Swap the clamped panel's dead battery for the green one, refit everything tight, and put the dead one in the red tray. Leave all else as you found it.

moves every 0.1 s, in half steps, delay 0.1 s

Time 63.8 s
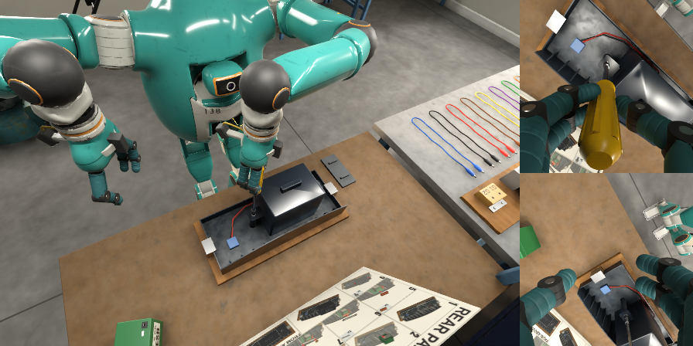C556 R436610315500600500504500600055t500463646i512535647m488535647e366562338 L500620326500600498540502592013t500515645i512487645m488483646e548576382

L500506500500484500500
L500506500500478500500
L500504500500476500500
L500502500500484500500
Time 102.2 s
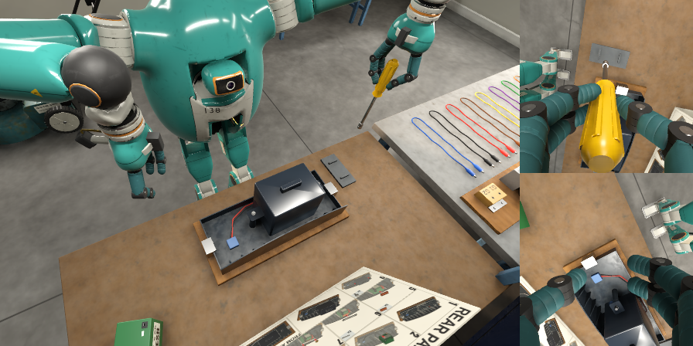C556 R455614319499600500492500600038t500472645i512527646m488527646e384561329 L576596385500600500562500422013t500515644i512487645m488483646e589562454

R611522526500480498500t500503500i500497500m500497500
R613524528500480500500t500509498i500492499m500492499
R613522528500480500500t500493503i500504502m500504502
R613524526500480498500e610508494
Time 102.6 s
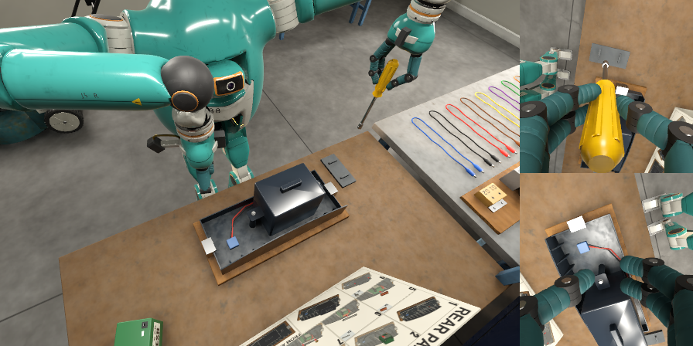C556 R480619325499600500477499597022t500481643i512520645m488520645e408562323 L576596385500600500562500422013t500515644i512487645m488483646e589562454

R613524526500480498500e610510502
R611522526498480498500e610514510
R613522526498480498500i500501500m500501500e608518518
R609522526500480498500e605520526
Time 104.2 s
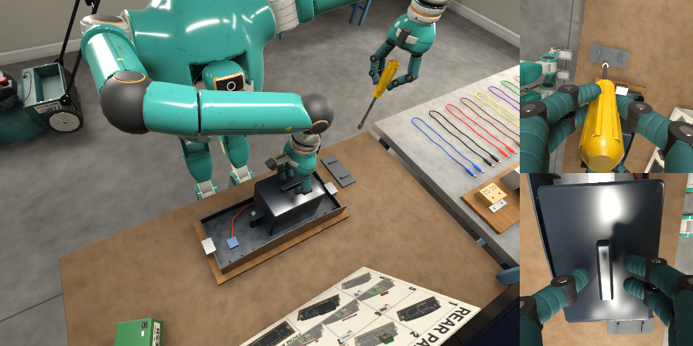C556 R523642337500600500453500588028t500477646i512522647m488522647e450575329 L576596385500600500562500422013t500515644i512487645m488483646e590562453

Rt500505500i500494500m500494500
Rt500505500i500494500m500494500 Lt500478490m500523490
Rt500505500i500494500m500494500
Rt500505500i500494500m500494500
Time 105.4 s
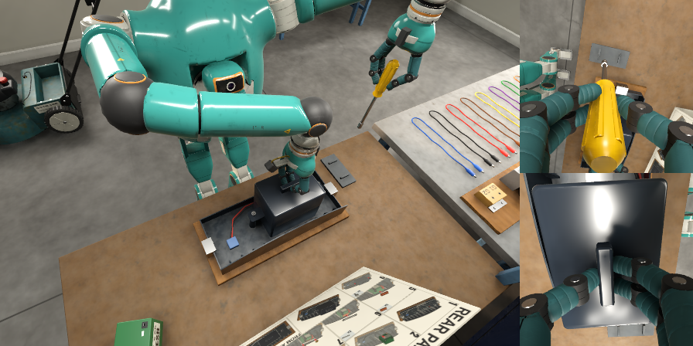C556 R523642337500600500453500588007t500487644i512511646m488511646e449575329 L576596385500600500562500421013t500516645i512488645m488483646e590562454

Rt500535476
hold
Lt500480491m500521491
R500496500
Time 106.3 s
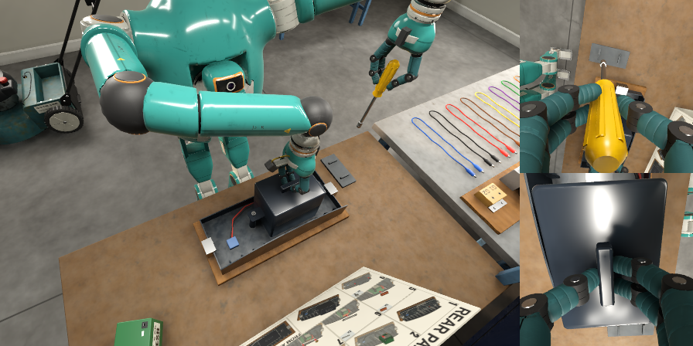C556 R523642337500600500453500588007t500487644i512511646m488511646e449575329 L576596385500600500562500422013t500516645i512488645m488484646e590562454

R500490500
R500488500
R500488500
R500486500
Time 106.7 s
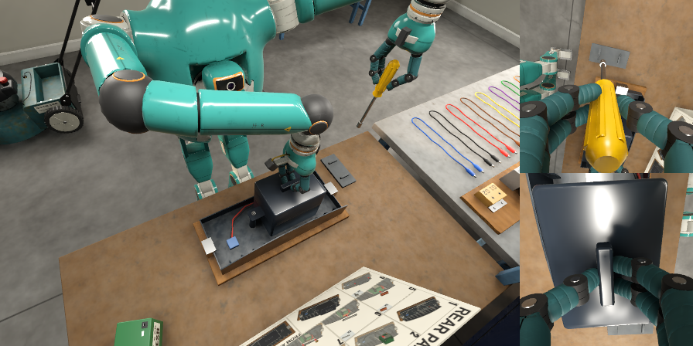C556 R523641337500600500453500588007t500487644i512511646m488511646e449574329 L576596385500600500562500422014t500516645i512488645m488484646e590562454

R500488500
R500494500
Lt500482492i500512495
hold
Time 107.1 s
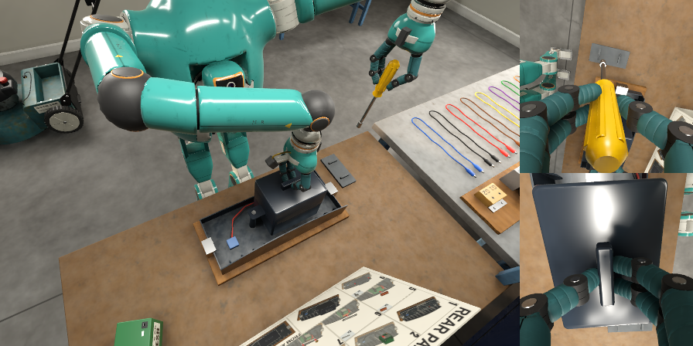C556 R523639337500600500453500588007t500487644i512511646m488511646e449573329 L576596385500600500562500422014t500516645i512488645m488484646e590562454

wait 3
R500500500
hold
R500500500
hold
hold
R500496500
R500494500
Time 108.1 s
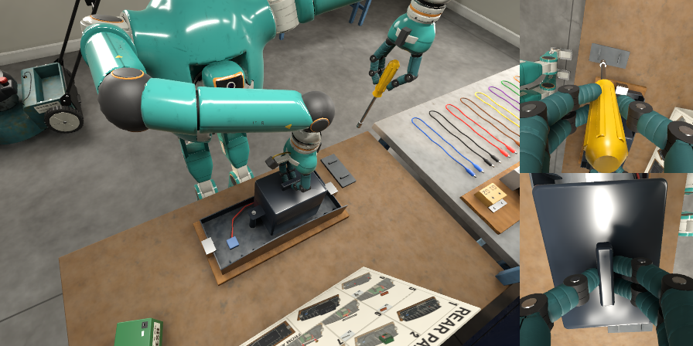C556 R523639337500600500453500588007t500487644i512511646m488511646e449573329 L576596385500600500562500422014t500516645i512488645m488484646e590562454

R500492500
R500492500
hold
hold
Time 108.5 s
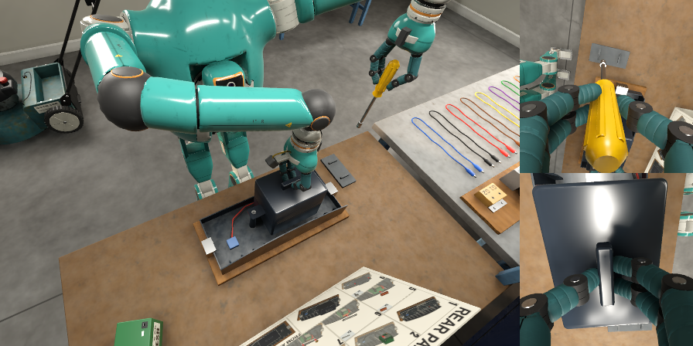C556 R524638337500600500453500588007t500487644i512511646m488511646e449573329 L576596385500600500562500422014t500516645i512488645m488484646e590562454

hold
R500476500
R500450500
R500426500
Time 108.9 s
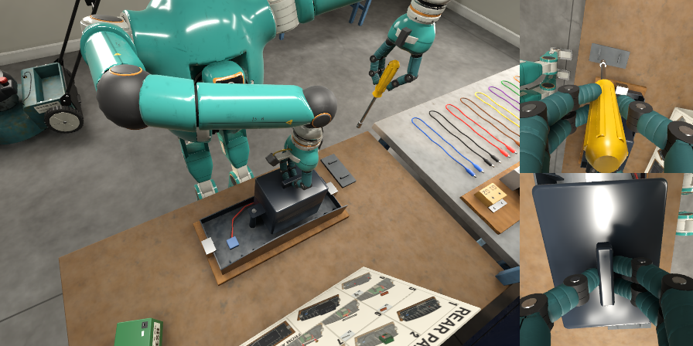C556 R523633337500600500453500588007t500487644i512511646m488511646e449571330 L576596385500600500562500421014t500516645i512488645m488484646e590562454

R500414502e498454516
R500406500e500450520
R494410498500502500500e496456516
R462432487500516500500e466466497
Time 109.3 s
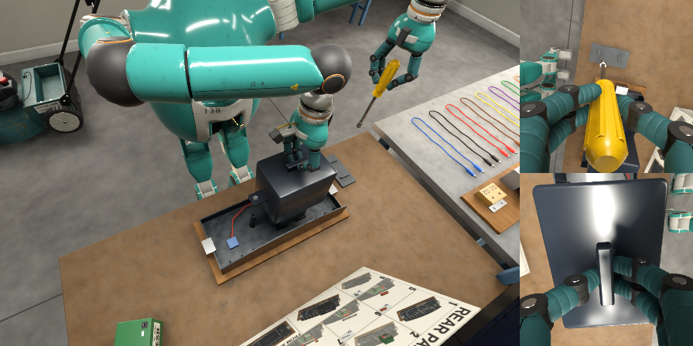C556 R523614337500600500454500589007t500487644i512511646m488511646e448561333 L576596385500600500562500422014t500516645i512488645m488484646e589562454

R425454472500532502500e430472479
R399470464500544502500e405476472
R389480460500550500500e393480474
R385486460502552500500e386486480
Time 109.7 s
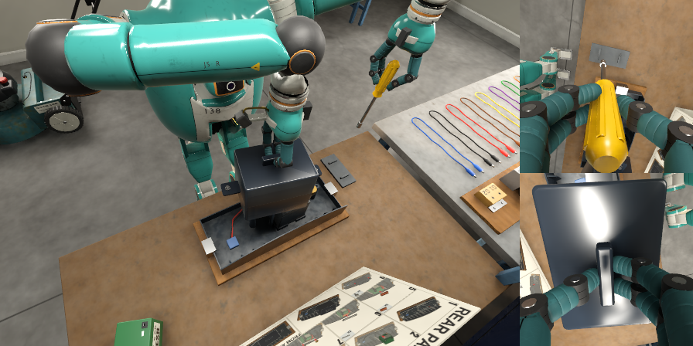C556 R503606330500600500483500598007t500487644i512511646m488511646e429556328 L576596385500600500562500421014t500516645i512488645m488484646e590562453

R385490460502550502500e388490488
R383502458502550502500t500535477i500469482m500469482e390498494
R385508458502550502500e390504500
R387516460502552502500e392508508
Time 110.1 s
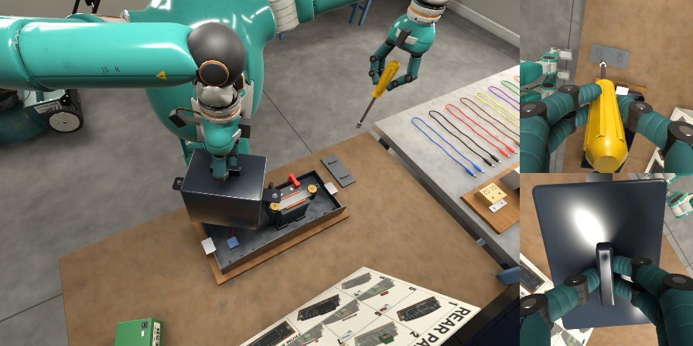C556 R478606321500600501521499598007t500487644i512511646m488511646e403555327 L576596385500600500562500422014t500516645i512488645m488484646e590562454

R389530462502552502500e398518512
R395542462502550500500e402524516
R403560466502550500500e412528518
R417582472502550502500e428532516
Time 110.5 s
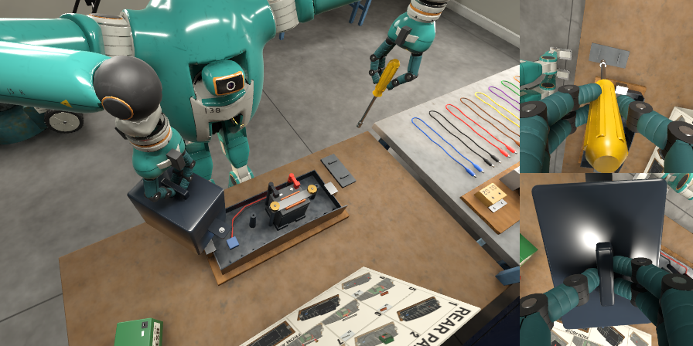C556 R457614313501600503553497585007t500487644i512511646m488511646e386558329 L576596385500600500562500421014t500516645i512488645m488484646e589561454

R434590477500550500500e444532513
R454594485500548500500e462526509
R470592491502542500500
R484576494500534500500
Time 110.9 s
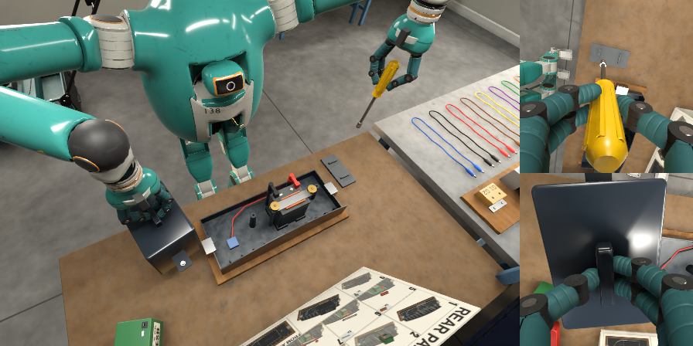C556 R444637309502600503582497557007t500487644i512511646m488511646e373567332 L576596385500600500562500422014t500516645i512488645m488484646e589562454

R490570498500526500500 L500500500
R494548500500514500500
R498530500t500527485i500476488m500476488
R500512500t500510496i500491497m500491497
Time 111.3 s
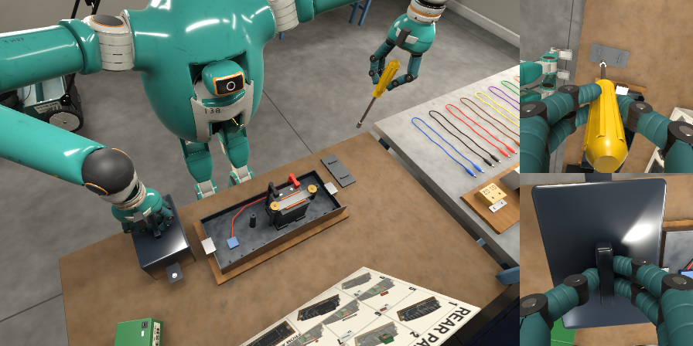C556 R442649308502600503589497546007t500487644i512511646m488511646e373571330 L576596385500600500562500422014t500516645i512488645m488484646e589562454

Rt500499500i500501500m500501500
Rt500498500i500502500m500502500
R500500500t500497500i500503500m500503500
Rt500497500i500504500m500504500
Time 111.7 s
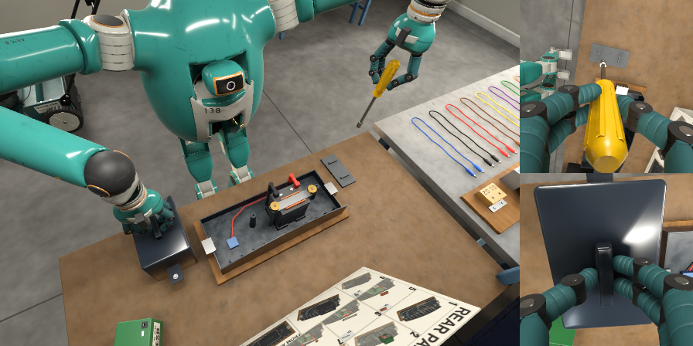C556 R442649308502600503589497546013t500484645i512514647m488514647e373571330 L576596385500600500562500422014t500516645i512488645m488484646e589562454

Rt500490500i500510500m500511500
Rt500492500m500509500
hold
hold
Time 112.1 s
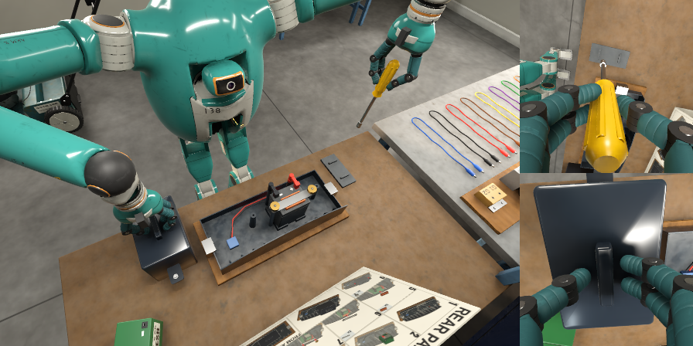C556 R442649308502600503589497546030t500476645i512523647m488523647e373571330 L576596385500600500562500422014t500516645i512488645m488484646e589562454

hold
hold
R500488500
R500474498
R500468498
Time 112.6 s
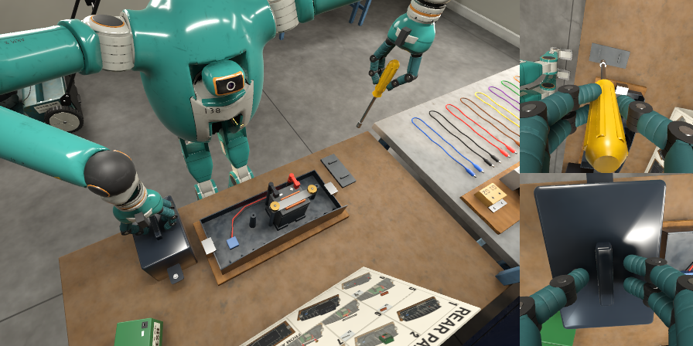C556 R442647308502600503588497546031t500475645i512524647m488524647e372570331 L576596385500600500562500421014t500516645i512488645m488484646e589562454

R506470502500508500500t500499501i500501500m500501500
R532472509500542500500
R562474515500576500500e546480483
R578482518500594500500m500501500e564476479
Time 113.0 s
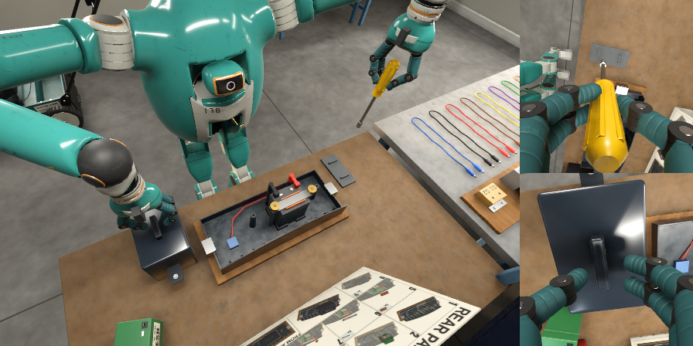C556 R447641309503600502596497526033t500474646i512524647m488524647e377567329 L576596385500600500562500422014t500516645i512488645m488484646e589562454

R582490520500600500500
R582494520498600500500
R582496518498600500500
R582498518500600500500e584480488
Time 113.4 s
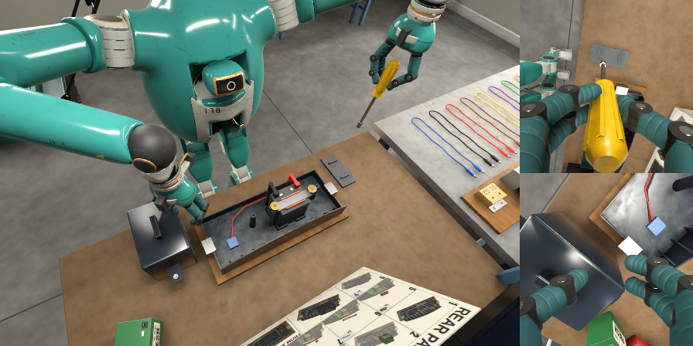C556 R465638314503600499589497454033t500474646i512525647m488525647e393564325 L576596385500600500562500422014t500516645i512488645m488484646e589562454

R582500520500600500500e586478494
R582500520500600500500e588484498
R582502520500600500500e588488502
R582504520498602500500e590488508
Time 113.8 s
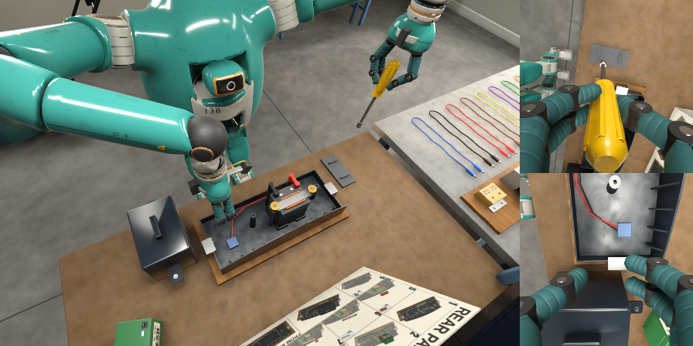C556 R483638318501600498533498406033t500474646i512525647m488525647e413560324 L576596385500600500562500422014t500516645i512488645m488484646e589562454

R582506518498600500500e590492512
R582506518500600498500e590494518
R582510518500600500500
R580514518498598500500
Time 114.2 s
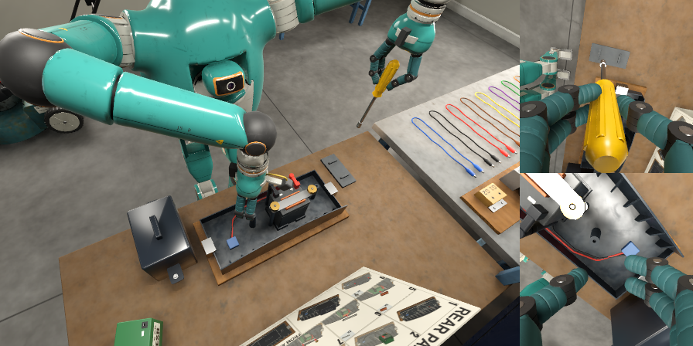C556 R502640322499600498459498409033t500474646i512525647m488525647e433559328 L576596385500600500562500422014t500516645i512488645m488484646e589562454

R570524517500592500500
R542518511500558498500
R514506504
hold
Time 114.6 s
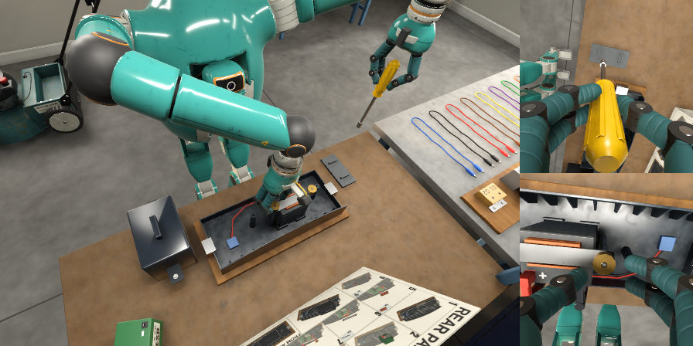C556 R514644325497600499418497442033t500474646i512525647m488525647e444561331 L576596385500600500562500422014t500516645i512488645m488484646e589562454

hold
R500508500500520500500e506494506
R502514500500542500500
R504514500500550500500
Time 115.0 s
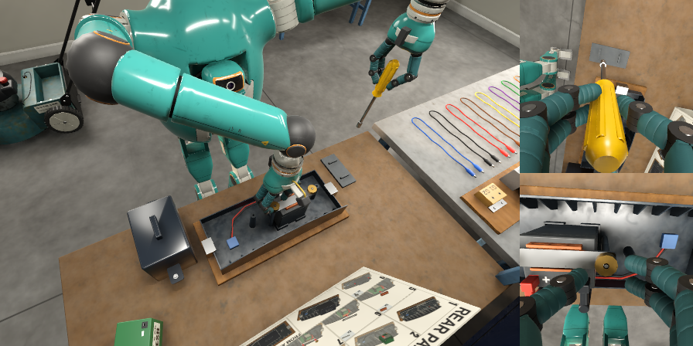C556 R514645325498600499413497451033t500474646i512525647m488525647e445561332 L576596385500600500562500422014t500516645i512488645m488484646e589562454

R502514500500546500500
R500516500498528500500
R500518500t500505500i500495500m500495500
R500512502500502500500t500506500i500494500
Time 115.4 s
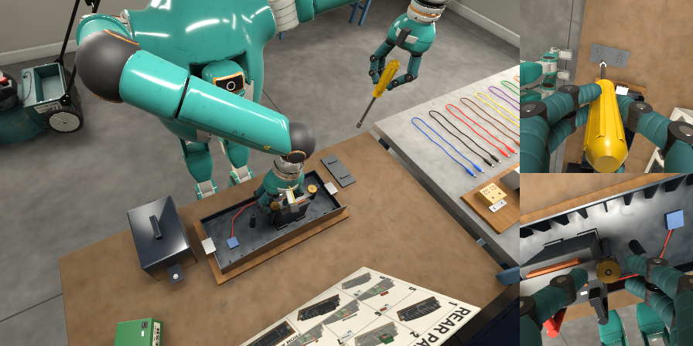C556 R514648325497600499403497477033t500474646i512525647m488525647e447562332 L576596385500600500562500422014t500516645i512488645m488484646e589562454

Rt500506500m500495500
R500500500t500506500i500494500m500495500
Ri500495500m500495500 Li500511496
Rt500505498i500496499m500496499
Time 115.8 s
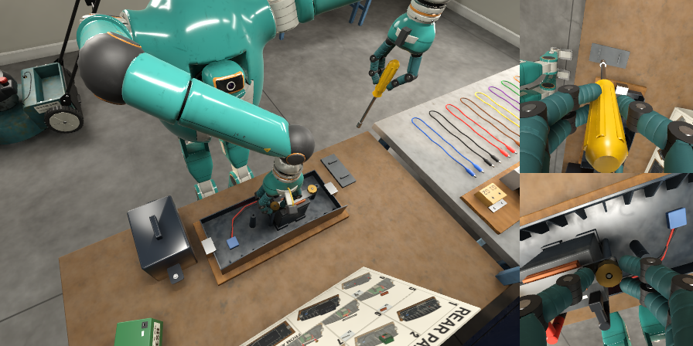C556 R514649325497600499403497477020t500482646i512518647m488519647e447562332 L576596385500600500562500421014t500516645i512488645m488484646e589562454

Rt500512495i500491497m500491497
Rm500492497
Ri500491497
hold
Rm500493498
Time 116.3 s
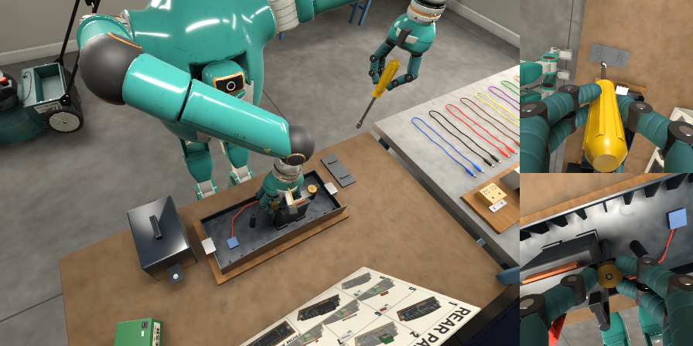C556 R514649325497600499403497477014t500484645i512516647m488516646e447562332 L576596385500600500562500421014t500516645i512487645m488484646e589562454

R500500500500492500500t500511496i500491497 Lm500518492
R500500502500450500500 Li500510496
R498498502500404500500e490510490
R498498502502384500500t500510496m500492497
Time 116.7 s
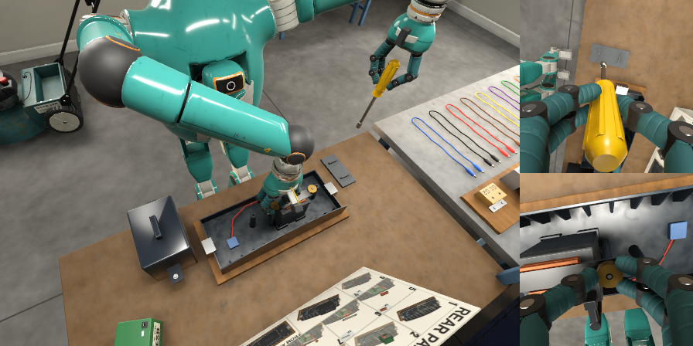C556 R514649326498600498418497443014t500484645i512516647m488516646e446563331 L576596385500600500562500422014t500516645i512487645m488483646e589562454

R498500502502382500500t500511495i500490496
R498500502500382500500e486514488
R498500502500380500500t500511496
R498498500500382500500m500492497
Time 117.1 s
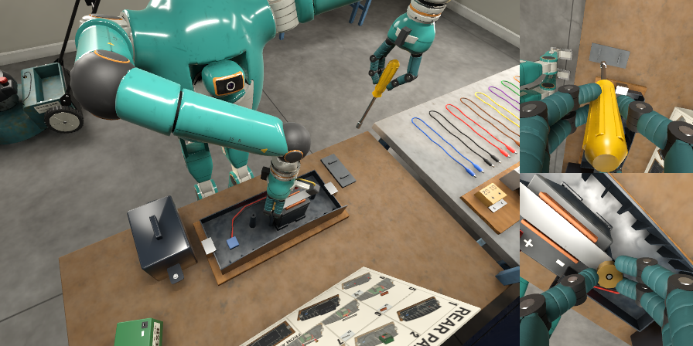C556 R514649326500600497493497400014t500485645i512516646m488516646e443567328 L576596385500600500562500422014t500516645i512487645m488483646e589562454

R498498500500382500500t500512495i500489496m500491497e486516488
R500498500500380500500
R500500500502388500500e490516492
R500498500502430500500
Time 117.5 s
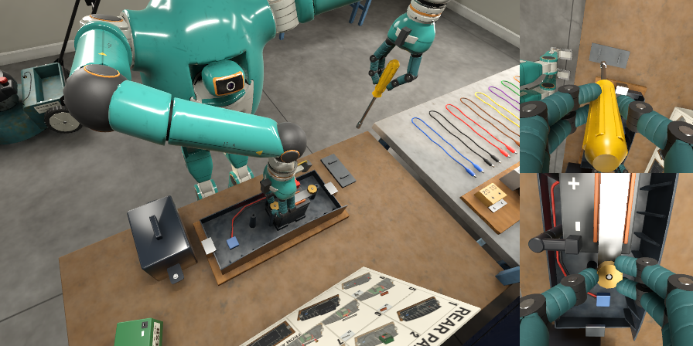C556 R513649325502600498572497431014t500485645i512516646m488516646e440571326 L576596385500600500562500421014t500516645i512487645m488483646e589562454

R502498502500476500500
R502500502t500511496i500491497
hold
R502498502500492500500
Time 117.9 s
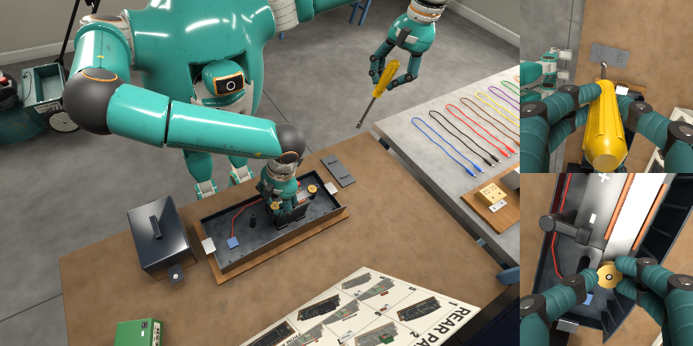C556 R513649325502600498579497439014t500484645i512516646m488516646e439572326 L576596385500600500562500422014t500516645i512487645m488483646e589562454

R500498502500452500500m500493498
R500500500500408500500
R500500500500386500500t500510496i500492497e494516492
R500500500500380500500
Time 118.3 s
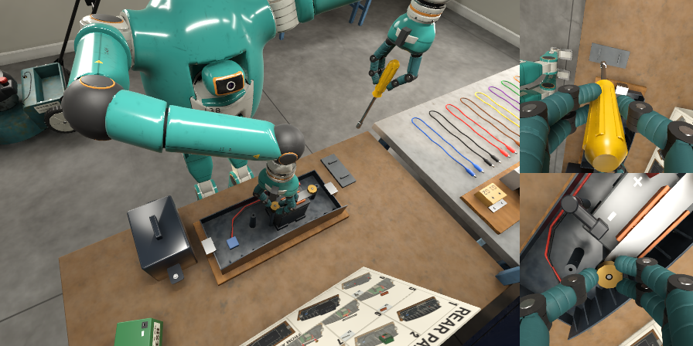C556 R513649325503600499600497493014t500484645i512516646m488516646e438574324 L576596385500600500562500422014t500516645i512487645m488483646e589562454

R500498500500380502500t500509496
R500498500500380502500m500494498e502514498
R502500500500380500500t500509497
R502500500500382500500
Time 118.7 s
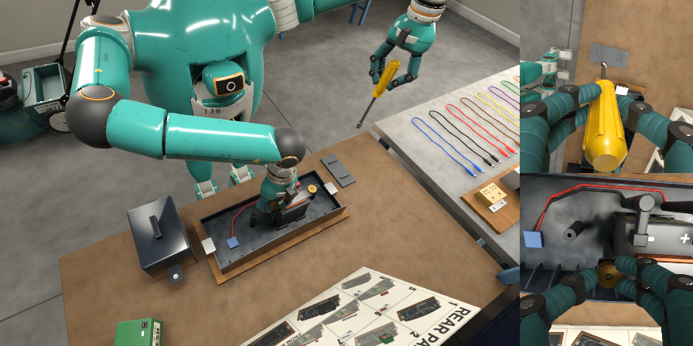C556 R513649324502600501567497574014t500484645i512515646m488516646e438578323 L576596385500600500562500422014t500516645i512487645m488483646e589562454

R502500500500380502500t500510496m500493497e508512502
R502500500500380502500
R502498502500380502500
R502498502500382500500t500507497i500494498m500496498e508508502
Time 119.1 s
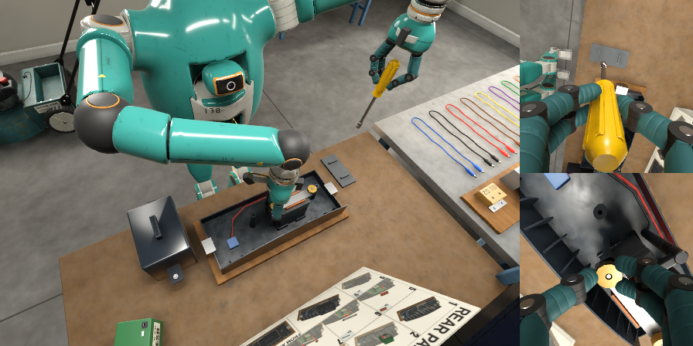C556 R514649324499600502484498599014t500484645i512515646m488515646e440582323 L576596385500600500562500422014t500516645i512487645m488483646e589562454

R502498502500382500500t500503499i500498499m500499499
R502498502500398500500t500499500i500501500m500501500
R500498500500480500500t500498500i500502500m500502500e502498500
R498498500500568500500t500497500i500503500m500503500
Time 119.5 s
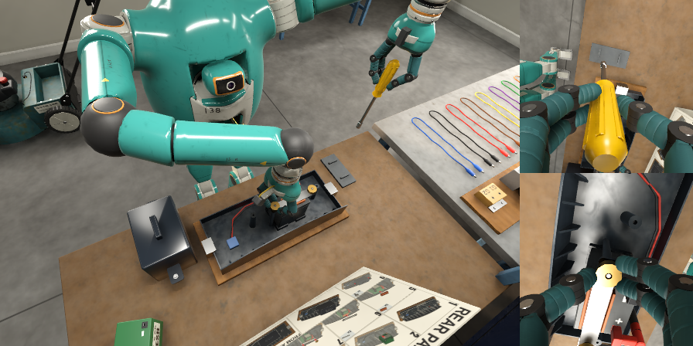C556 R514649325498600502432498574018t500482646i512517646m488517646e440582324 L576596385500600500562500421014t500516645i512487645m488483646e589562454

R498500498500612500500t500496500i500504500m500504500
R498500500500620500500t500495500i500506500m500504501e494488498
R496500500500618500500i500504500
R496500500500618500500i500502500m500502501e492484500
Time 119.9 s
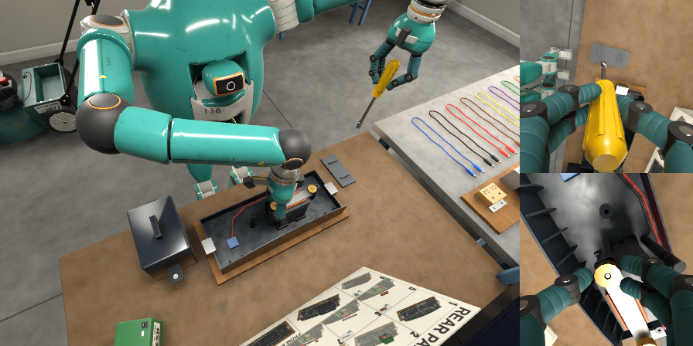C556 R513649325500600502512498599027t500477646i512522647m488521647e439580323 L576596385500600500562500422014t500516645i512487645m488483646e590562453

R496500502500620500500
R498498502500618500500m500501500
R498500502500618500500e496482502
R498500502500620500500
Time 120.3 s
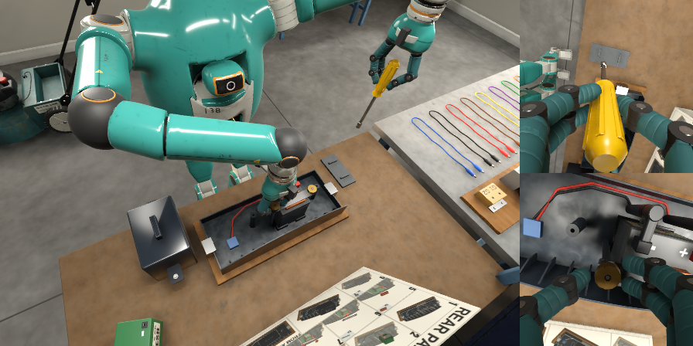C556 R513649325502600501585498553028t500476646i512523647m488522647e438577324 L576596385500600500562500422014t500516645i512487645m488483646e589562454

R500500504500620500500
R500500504500620500500e504480506
R500500504500618500500
R502500502498618500500
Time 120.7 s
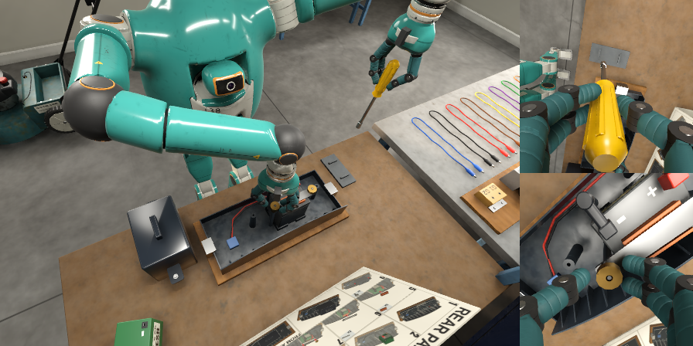C556 R513649326502600499594498466029t500476646i512523647m488522647e439573325 L576596385500600500562500422014t500516645i512487645m488483646e589562454

R502500502500620500500e510480510
R502498502500620498500
R502498500500620500500
R502500500500620500500e516480514
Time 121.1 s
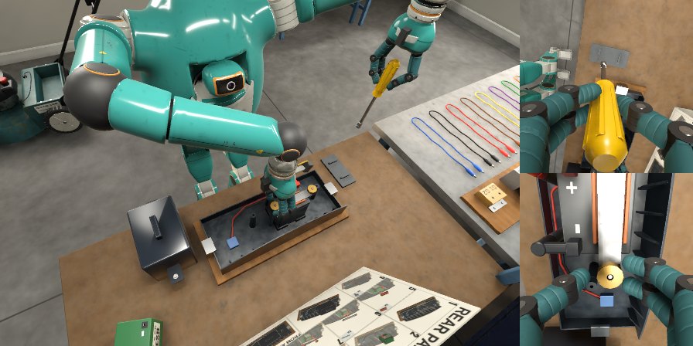C556 R513649326501600498532498405029t500476646i512523647m488522647e441569327 L576596385500600500562500422014t500516645i512487645m488483646e589562454

R504500500498620500500
R504500500498618500500
R504502500500618500500e514484512
R502500496500620500500t500504500i500496500m500495500
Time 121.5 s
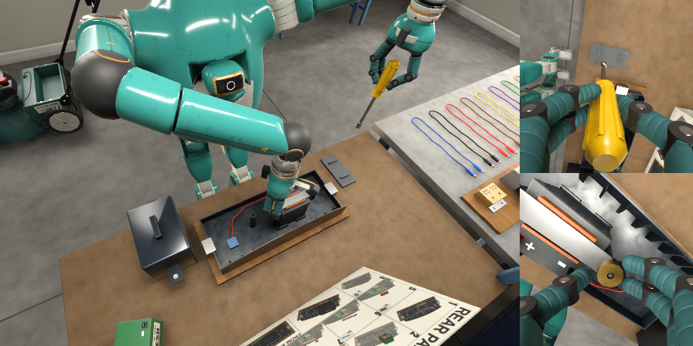C556 R514649326498600498446497416028t500477645i512523647m488522647e444565330 L576596385500600500562500422014t500516645i512487645m488483646e589562454

R502498496500620500500t500505500i500495500e512480514
R502498498500612498500t500505500m500495500
R500500498498568500500t500504500i500495500m500496500
R500500500500524500500t500508497i500494498m500493498
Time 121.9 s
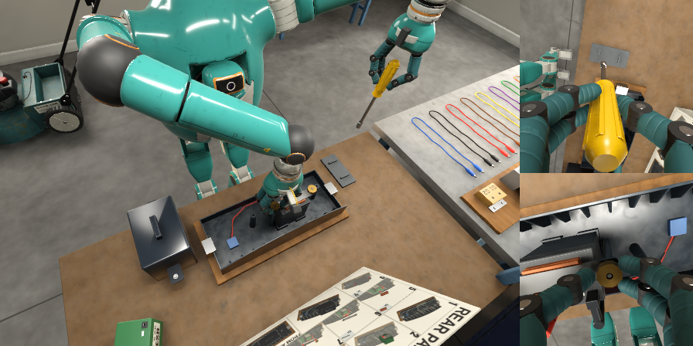C556 R514649325498600499404498473020t500481645i512519647m488518647e446562332 L576596385500600500562500421014t500516645i512487645m488483646e590562454

Rt500517492i500487495m500485494
Rt500523488i500483492m500481491
R500500500500490500500t500520491i500485494m500483493
R500498502500450500500t500522490i500483493m500481492
